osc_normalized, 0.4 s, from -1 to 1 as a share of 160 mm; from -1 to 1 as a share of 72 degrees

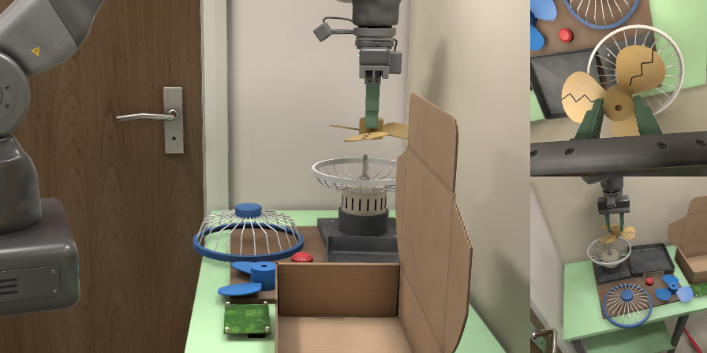R 678 67 233, 0 0 -100, 45 89 0, 38. Camera 104 -1015 416, 33 92 -23, 94 -33 0

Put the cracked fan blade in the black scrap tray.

[-0.103, -0.396, 0.048, -0.004, -0.001, -0.220, 0.47]
